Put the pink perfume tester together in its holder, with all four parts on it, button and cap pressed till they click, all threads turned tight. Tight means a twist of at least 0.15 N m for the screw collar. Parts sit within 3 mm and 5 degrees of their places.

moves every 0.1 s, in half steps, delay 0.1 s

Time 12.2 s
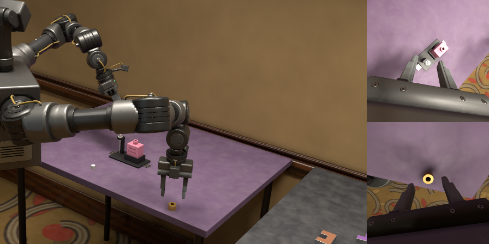C521 R511714635500600500600500492058e490623582 L457683733547588494506490401042e394613790

L498556471519498511500e568474431
L493538485513500507500e541480452
R500500500 L492520493508500504500
L496508498
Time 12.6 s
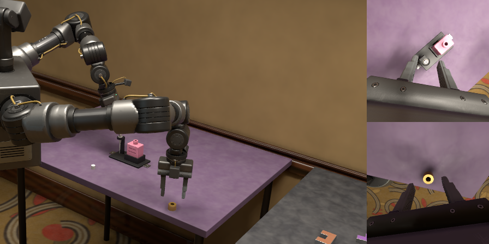C521 R511714635500600500600500492058e490623582 L456692729541591503507500400042e404609780

hold
L500500500
hold
L500508500500500500488
L502524499
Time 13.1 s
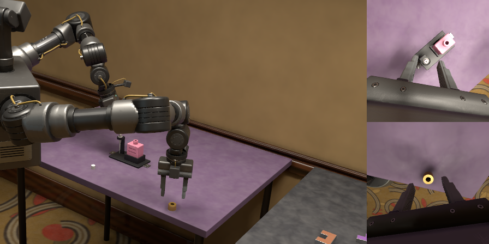C521 R511714635500600500600500492058e490623582 L456692729541591503507500400042e405609780

L503540500
L503548500
L500544500
L497534500499500498500
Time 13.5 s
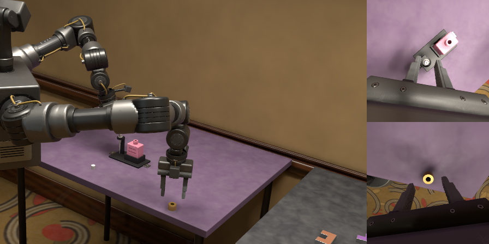C521 R511714635500600500600500492058e490623582 L457700729541591503507500400030e408616780

L498522501
L498510501
hold
hold
